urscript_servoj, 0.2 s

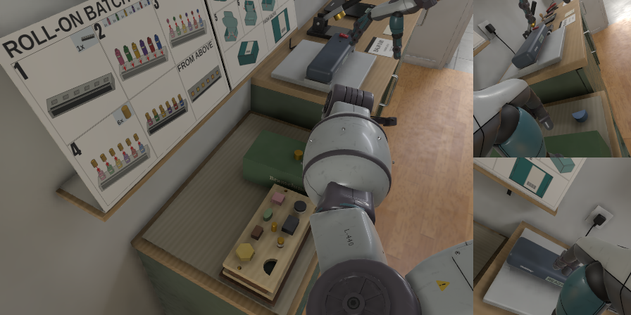R joints 94 74 -94 121 45 -56 63, 631 -346 283, 4 0 -100, 100 -2 4, 119, tips 21 -14 152, 30 130 154, 6 130 155. L joints 64 42 -74 113 50 -51 13, 583 1 151, 3 -3 -100, -56 83 -4, 26, tips 21 -26 153, 22 -90 154, 9 -54 93. Torso joints 534. Camera 357 695 783, 45 -55 -70, -79 -62 -2
servoj([1.6338, 1.2977, -1.6479, 2.1152, 0.7829, -0.9799, 1.0966]) # right
rq_move(0) # right
set_thumb([0.021, -0.014, 0.152]) # right
set_index([0.030, 0.130, 0.154]) # right
set_middle([0.006, 0.130, 0.155]) # right
servoj([1.1172, 0.7391, -1.2906, 1.9697, 0.8694, -0.8896, 0.2331]) # left
rq_move(200) # left
set_thumb([0.021, -0.026, 0.153]) # left
set_index([0.022, -0.090, 0.154]) # left
set_middle([0.009, -0.054, 0.093]) # left
set_torso([0.534])

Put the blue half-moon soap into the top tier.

servoj([1.6312, 1.2973, -1.6494, 2.1138, 0.7819, -0.9768, 1.0975]) # right
servoj([1.1468, 0.6249, -1.3308, 1.8823, 0.9015, -0.8837, 0.1632]) # left
